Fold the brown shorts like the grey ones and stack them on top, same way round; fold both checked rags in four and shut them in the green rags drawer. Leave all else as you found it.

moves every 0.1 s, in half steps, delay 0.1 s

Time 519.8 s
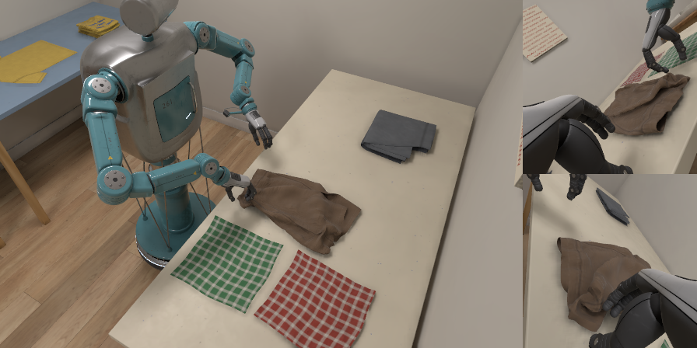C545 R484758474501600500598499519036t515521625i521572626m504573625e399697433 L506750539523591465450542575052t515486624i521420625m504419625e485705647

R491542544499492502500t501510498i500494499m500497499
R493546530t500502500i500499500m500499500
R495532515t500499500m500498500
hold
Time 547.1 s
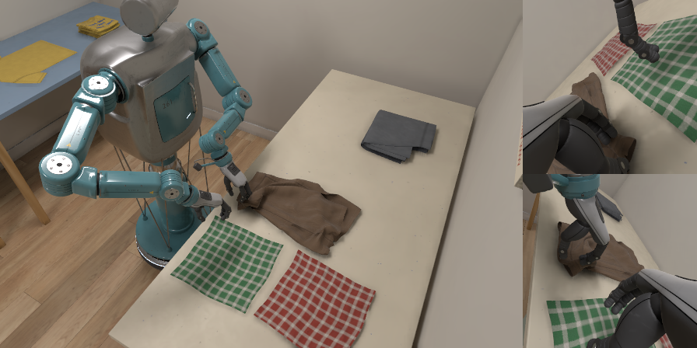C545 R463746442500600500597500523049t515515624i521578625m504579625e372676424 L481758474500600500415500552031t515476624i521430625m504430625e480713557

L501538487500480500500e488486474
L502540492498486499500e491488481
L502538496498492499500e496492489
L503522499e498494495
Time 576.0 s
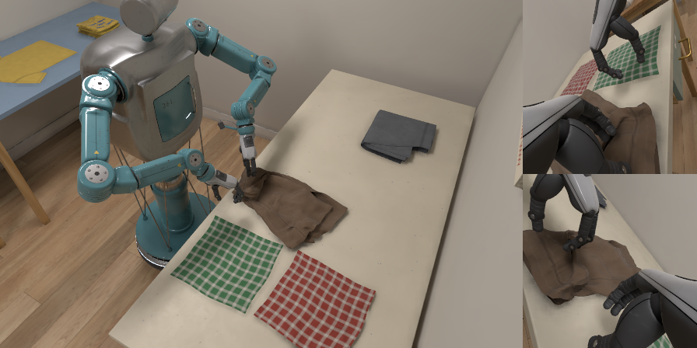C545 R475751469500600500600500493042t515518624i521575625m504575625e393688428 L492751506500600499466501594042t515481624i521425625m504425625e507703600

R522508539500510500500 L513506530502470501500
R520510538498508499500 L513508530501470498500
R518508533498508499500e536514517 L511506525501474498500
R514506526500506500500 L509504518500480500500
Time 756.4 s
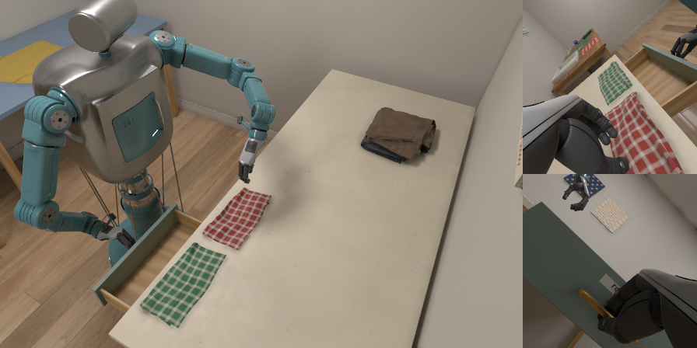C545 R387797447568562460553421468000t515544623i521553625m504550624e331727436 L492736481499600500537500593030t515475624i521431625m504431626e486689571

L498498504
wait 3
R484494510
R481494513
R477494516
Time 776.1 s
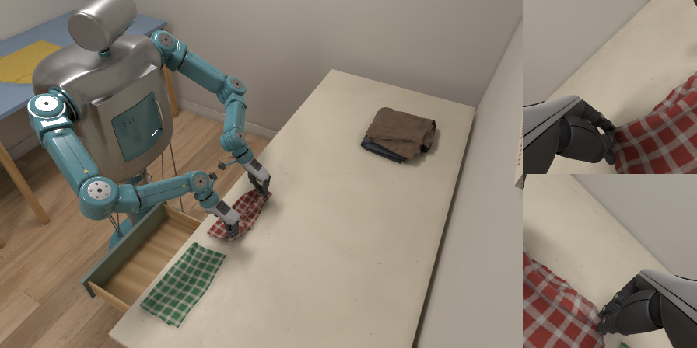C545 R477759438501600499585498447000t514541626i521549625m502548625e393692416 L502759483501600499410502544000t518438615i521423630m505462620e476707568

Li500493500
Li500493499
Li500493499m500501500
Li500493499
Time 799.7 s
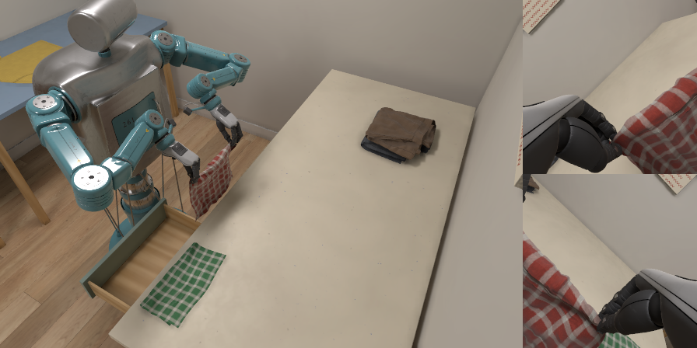C545 R448722465512599493584486447000t514542626i521549625m502548625e395678413 L477722510512599493416514553000t516456622i522443625m505447624e481694591

R528506482497500497500 L526506486498500495500
R534508478496500494500 L533506480498500495500
R535510477496500494500 L537508477496500494500
R535510477496500494500 L538510476496500494500
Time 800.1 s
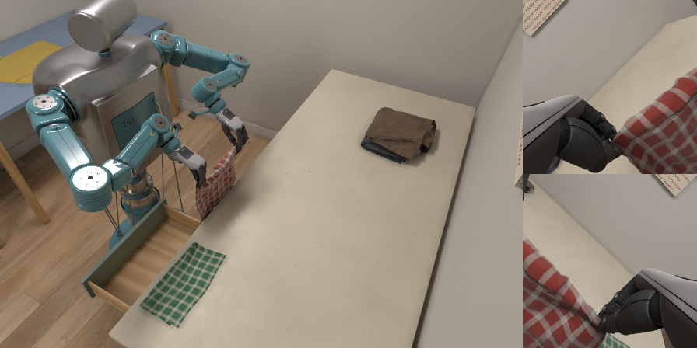C545 R456724460516598490583482448000t514542626i521549625m502548625e394678412 L484724506516598491417518552000t516456622i522443625m505447624e481695591

R535512477496500494500e498498499 L537512477496500494500
R537514477496500494500e500498500 L537514477494500493500
R537512477496500494500e500502500 L536514479494500493500
R534514478496500494500e500506500 L534516478496500494500
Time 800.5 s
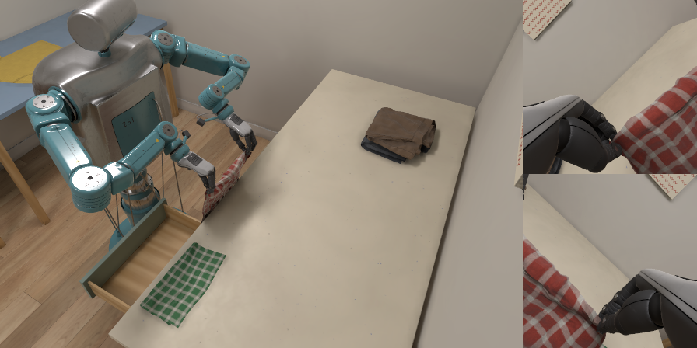C545 R464726455520597487582477448000t514542626i521549625m502548625e394678412 L492726501520597488418524551000t516456622i522443625m505447624e481696590

R534516478497500492500e499506502 L534516478496500494500
R534518478496500494500 L534518478496500494500
R533520480496500494500 L534520478496500494500
R532524479496500494500 L533524480495500496500
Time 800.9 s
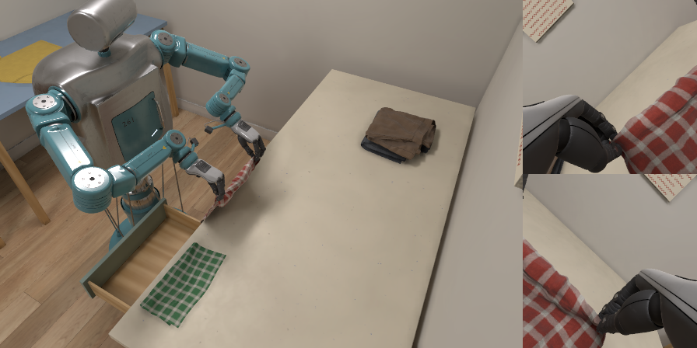C545 R471730450524596485581472449000t514542626i521549625m502548625e394680413 L500730496524596485419528551000t516456622i522443625m505447624e480698588

R532524479 L532524479495500496500e502504492
R532524479498500495500 L532524479497500497500
R532524479496500494500 L532524479498500495500
R532526479 L531524481496500494500
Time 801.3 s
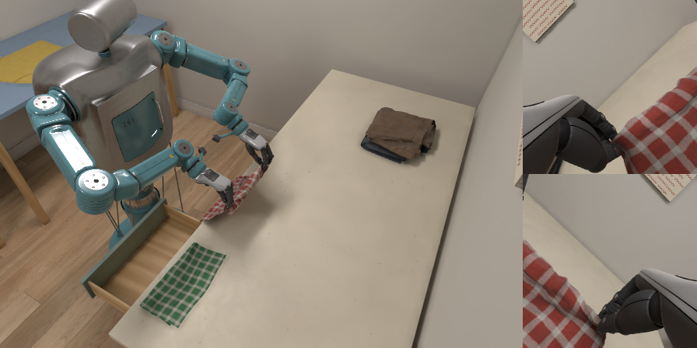C545 R478735446527595483580468449000t514541626i521549625m502548625e395683414 L507735491527595483420532550000t516456622i522443625m505447624e480699586

R531524481497498497500e509506509 L531524481
R532524479496498494500e509506509 L533526482497500497500
R532524479496500494500 L533526480498500495500
R532526479498500495500 L532526479496500494500
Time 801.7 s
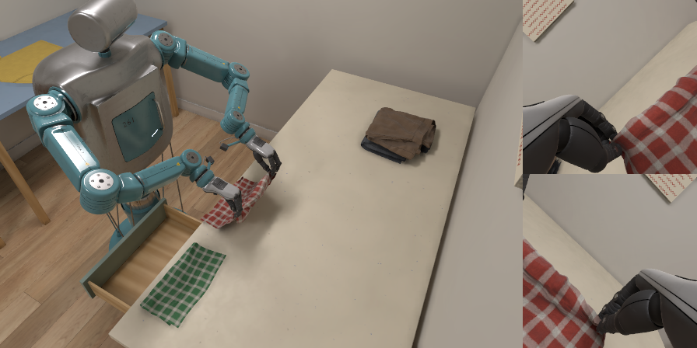C545 R484740442530593481579464451000t514541626i521549625m502548625e397684415 L513740488530594482420535550000t516456622i522443625m505447624e480701583

R531526481498500495500 L531524481495500496500
R531526481498500495500 L531524481495500496500
R531526481498500495500 L531526481497500497500
R532526479498500495500 L531526481498500495500
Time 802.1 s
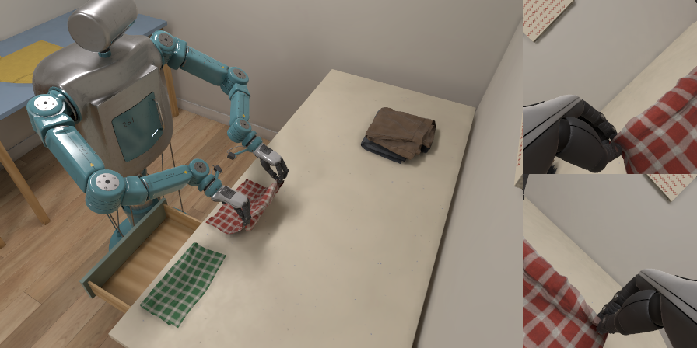C545 R492746437533592479578461451000t514541626i521549625m502548625e399689419 L521746483533592479422539549000t516456622i522443625m505447624e479704578

R532526479498500495500e513510519 L531526481498500495500
R531526481497500497500 L531528481495500496500
R531526481495500496500 L531528481495500496500
R531528481496500494500 L531526481498500495500
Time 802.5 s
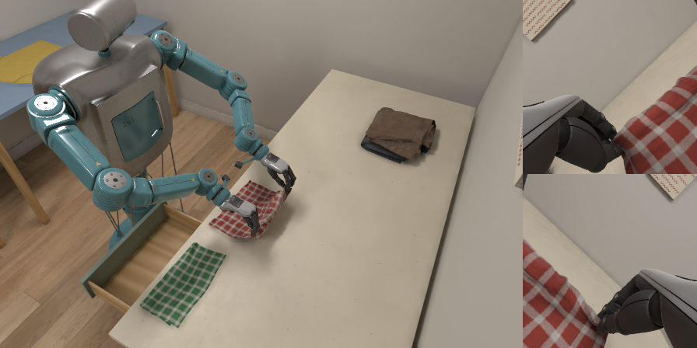C545 R499752433536591477577458452000t514541626i521549625m502548625e402692424 L528752479536590477423543548000t516456622i522443625m505447624e477706573

R531526481498500495500 L530524479498500495500e497504468
R529526480498500495500 L532526479497500497500
R531526481498500495500m503490495 L531526481495500496500
R531528481498500495500 L531528481496500494500
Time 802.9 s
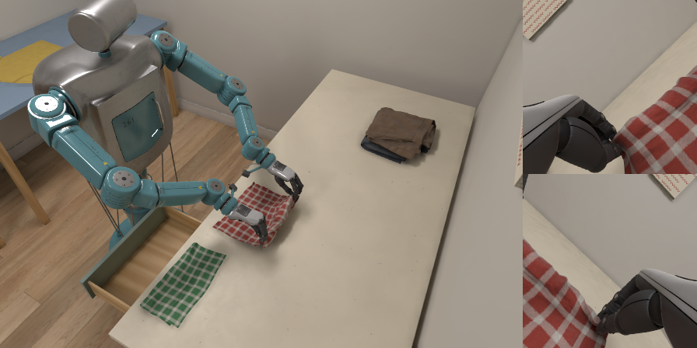C545 R506758429539589476575454453000t514541626i521549625m502548625e405696430 L534758474539589476425546547000t516456622i522443625m505447624e476707565

R531528481496500494500 L531528481498500495500
R529526480495500496500 L528526482497500497500
R523522484497500497500 L522522486497500497500
R516516490497500497500 L516518490497500497500
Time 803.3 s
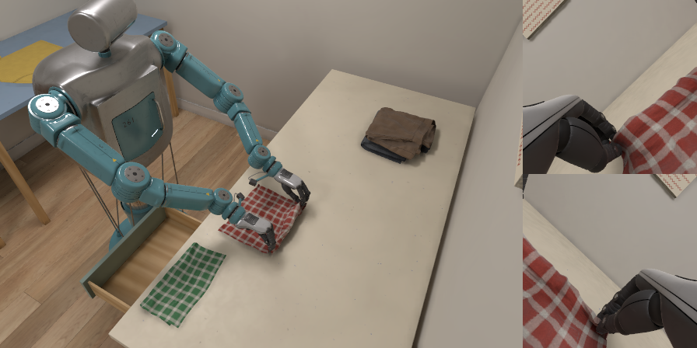C545 R512763425542587474574451454000t514541626i521549625m502548625e409700440 L540763471542587474426549546000t516456622i522443625m505447624e473709557

hold
R503502499
R501500498
hold
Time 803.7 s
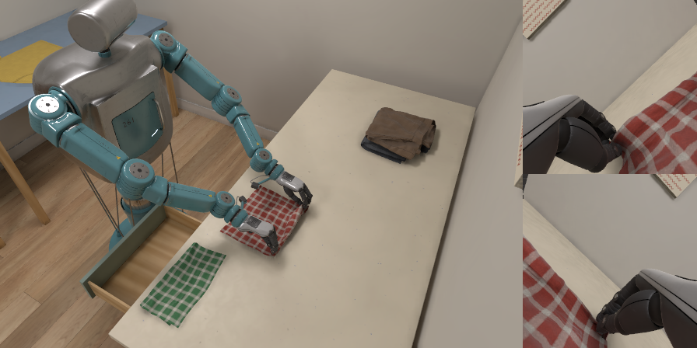C545 R513764424542587473573450454000t514541626i521549625m502548625e410701443 L541764470542587473427550546000t516456622i522443625m505447624e472709555

Rt505537483i497478489
Rt503525490i498487494m502497497 Lt502486494i499512495m499502499
Rt502501497i500505499m502511500 Lt500504500i499499499m499492501
Rt501488499i501517501m501515500 Lt499517502i499489500m499486501
Rt503483499i502520500m501515500 Lt499520502i499487500m500485501
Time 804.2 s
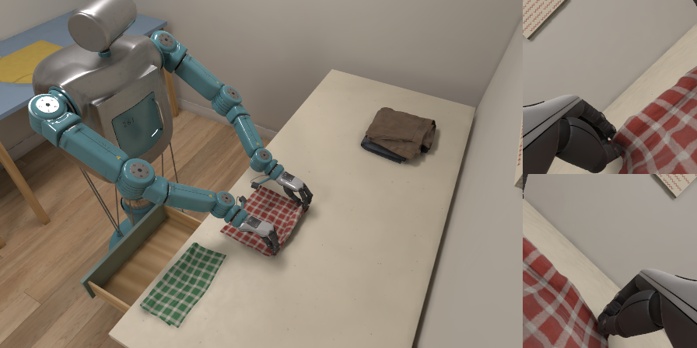C545 R513764424542587473573450454001t513540625i520554625m503557625e410701443 L541764470542587473427550546005t516460622i521441625m504440624e472710555

Rt502482499i501518500m501514501 Lt500517502m500490501
Rt500491500i500507500m501508501 Lt500507501i500496501m500496501
hold
Li500501500
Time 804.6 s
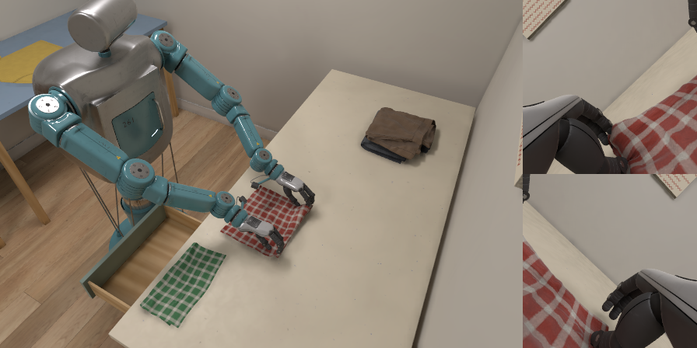C545 R513764424542586473573450454030t515524625i521570626m504569626e410701443 L541764470543587473427550546030t515476624i521431626m504431626e472710555

Rt500501500i500499500
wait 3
R500488500503500503500 L500488500503500503500
R499476502504500506500 L500476500504500506500
R498470499506500507500 L500470500506500507500
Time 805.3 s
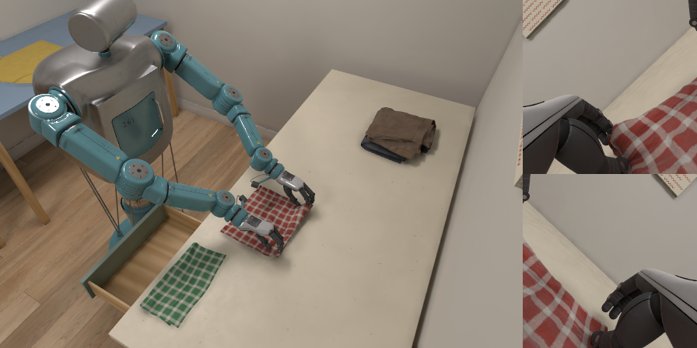C545 R513762424541588474574452454030t515525624i521569626m504569626e410699440 L541762470541588475426548546030t515476624i521431625m504431626e473708556

R497474501506500507500e500472476 L499474502506500507500
R500482500 L497484501
R499494502501500503500 L498494499501500503500
hold
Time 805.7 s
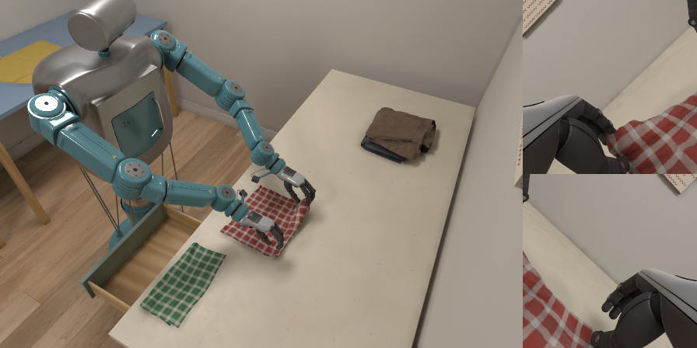C545 R512758425537590477576456452030t515525624i521569626m504569626e410695437 L541758470537590477424544548030t515476624i521432625m504431626e475705557

L502500501
hold
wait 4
Lm500490500
Lm500489500
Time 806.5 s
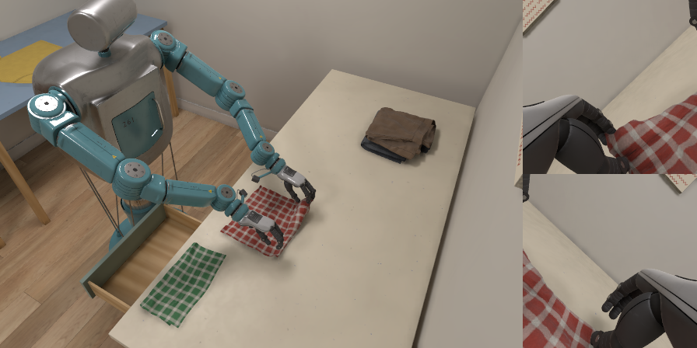C545 R512758425537590477576456452030t515525624i521569626m504569626e410695437 L541758470537590477424544548030t515476624i521432625m504430626e475705557

Lm500489500
Lm500488500
Lm500490500
hold
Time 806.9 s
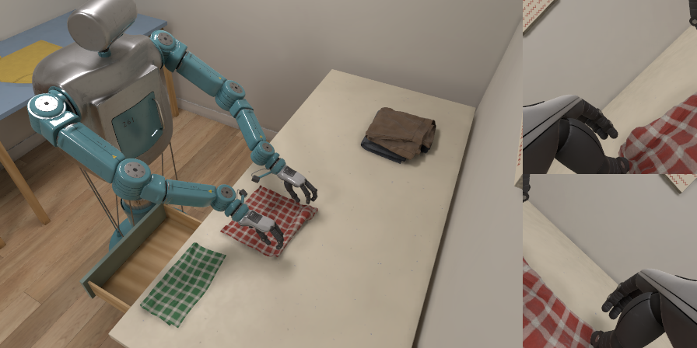C545 R512758425537590477576456452030t515525624i521569626m504569626e410695437 L541758470537590477424544548037t515476624i521432625m504415626e475705557

hold
hold
hold
R495490502503500503500t500495500i500505500m500505500 L496492505502500505500t500507500i500492500m500513500
R489480506507500510500t500493500i500507500m500507500 L490482511506500511500
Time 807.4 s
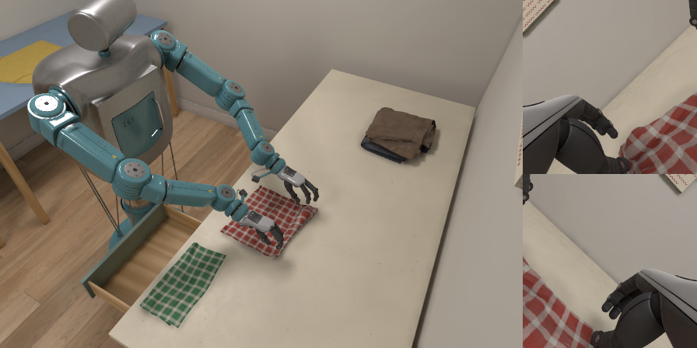C545 R512758425537590477576456452030t515525624i521569626m504569626e409695436 L541758470537590477424543548040t515476624i521431625m504411626e476705558

R479472512511500518500 L482472516512500517500
R472468518515500525500t500496500 L473468521514500522500e528460524
R466470522517500525500 L467470524515500525500
R460474524517500525500 L463474527517500525500
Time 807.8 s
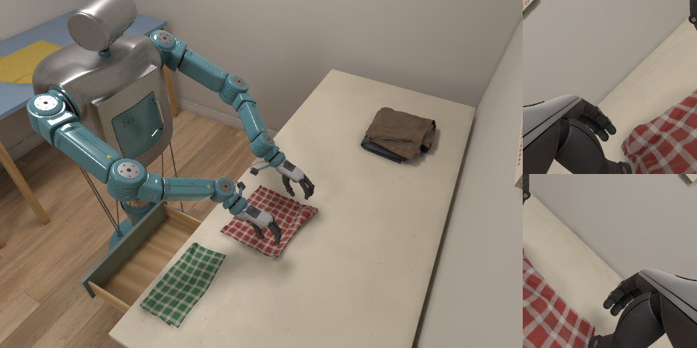C545 R508753427526595483580469449043t515518624i521576626m504576626e408689430 L537753474527595483419532550044t515482624i521424625m504423626e480700562

R456480528515500525500 L456480528516500527500
R455486530515500525500 L456484528515500525500
R462490524512500521500 L462490524512500521500
R473492516510500516500e496482489 L474492519510500516500
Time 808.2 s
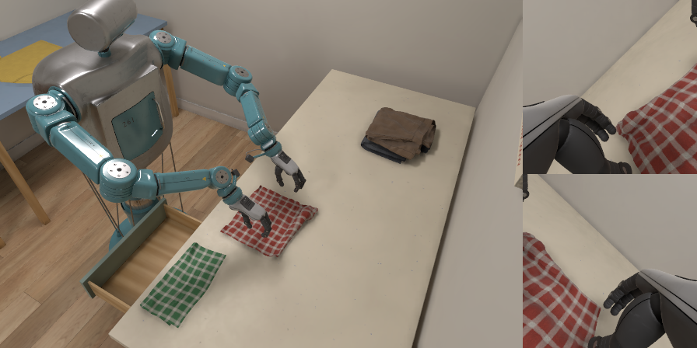C545 R497749434507600496584492447044t515518624i521576626m504576626e406683424 L526749481507600496415508553044t515482624i521424625m504423626e483694567

R485498509 L485496509
hold
R500500500
hold
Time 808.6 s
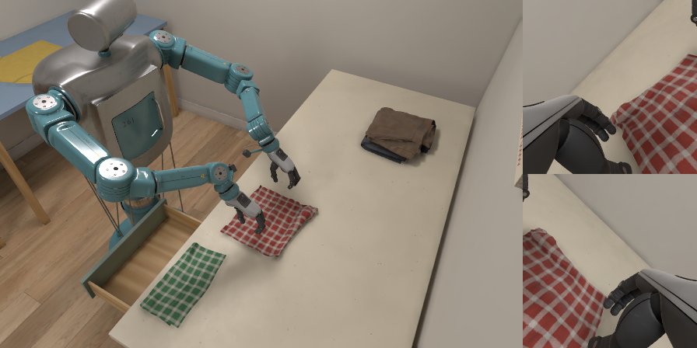C545 R494748436502600499585498447044t515518624i521576626m504576626e405681423 L523748483502600499415502553044t515482624i521424625m504423626e484693567

hold
hold
hold
L499500497
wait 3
R503508499 L502508496
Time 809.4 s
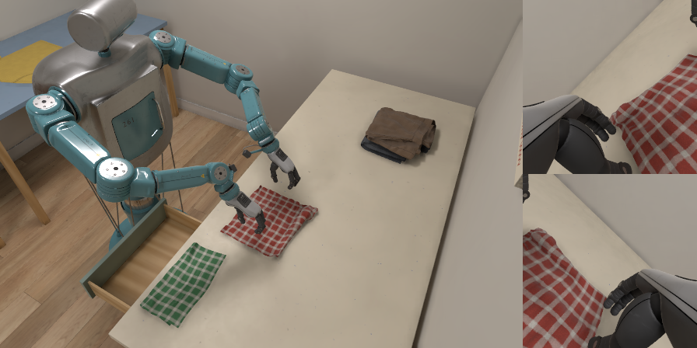C545 R494748436502600499585498447044t515518624i521576626m504576626e405681423 L523748482502600499415502553044t515482624i521424625m504423626e484693567

R504516495 L503516493
R507526490 L507526490
R510532489 L509532486
R510536489 L509536485
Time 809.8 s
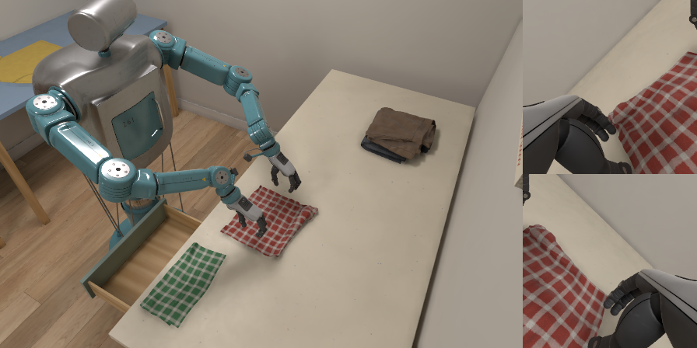C545 R495752434502600499585498447044t515518624i521576626m504576626e406683424 L524752481502600499415502553044t515482624i521424625m504423626e483694565

R510534489 L508534484
R510536489 L509534485
R510536489 L509536485500500500500
R508536493 L505538489
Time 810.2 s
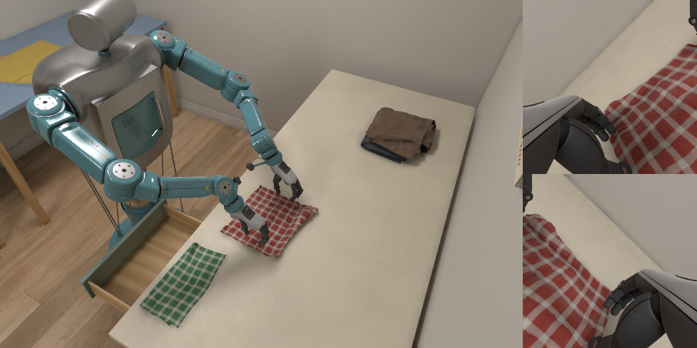C545 R497760432502600499585498447044t515518624i521576626m504576626e407687428 L526760477502600499415502553044t515482624i521424625m504423626e481697560

R504536495 L503536495
R501530498 L501530498
R500522500 L500522500
R500512500 L502512501
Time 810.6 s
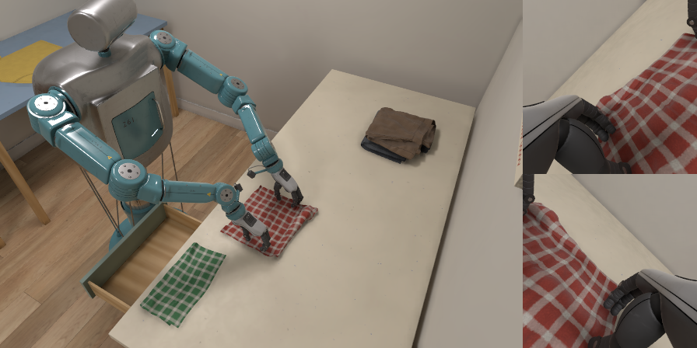C545 R498766431502600499585498447044t515518624i521576626m504576626e409692432 L527767476502600499415502553044t515482624i521424625m504423626e478700555

hold
hold
hold
Rt501506500i500494500m500494500 Lt500495500i500505500m500506500
hold
